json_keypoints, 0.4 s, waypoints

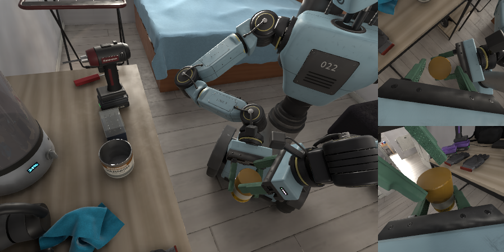R 538 -100 781, 91 22 -34, 23 -97 -2, 53. L 533 -100 848, -9 -52 -85, -98 18 -1, 72. Camera 832 -164 1276, -63 -24 -74, -45 89 9
{"right": {"points": [428.5, -127.0, 821.9, 529.8, -64.8, 781.7, 546.5, -136.1, 780.2]}, "left": {"points": [543.4, -37.6, 949.4, 487.4, -92.1, 847.3, 577.9, -108.8, 848.0]}}

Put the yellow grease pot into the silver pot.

{"right": {"points": [428.3, -126.9, 821.9, 530.8, -69.5, 781.7, 545.2, -131.4, 780.3]}, "left": {"points": [543.3, -37.7, 939.4, 487.5, -92.1, 837.2, 577.9, -108.8, 838.1]}}
